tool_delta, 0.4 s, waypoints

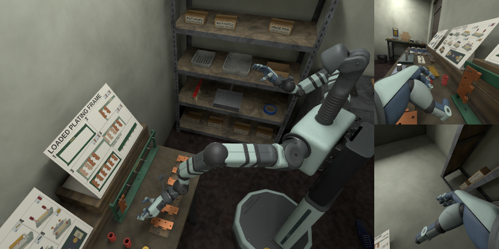R 388 768 1115, -92 -17 -35, -27 -37 89, 81, tips 13 -10 103, 18 89 104, 3 90 105, -11 90 102. L -209 1005 446, -87 48 12, 20 11 97, 36, tips 13 -7 94, 12 -73 95, 6 -36 62, -9 -34 55. Base. Camera 1103, 0 73 69, 100 1 0

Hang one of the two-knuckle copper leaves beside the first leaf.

R500500500 L447497449495423503499t500500500i500500500m500500500r500500500 B500500500
